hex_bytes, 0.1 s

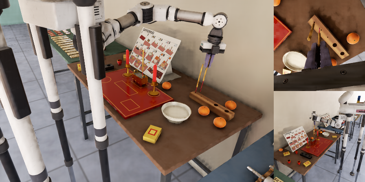R 369 412 985, -7 100 1, 100 7 7, 6. Base. Camera 631, 0 50 87, 100 -1 0

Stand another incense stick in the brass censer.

9057B17B47F37F57B7FF5800800800
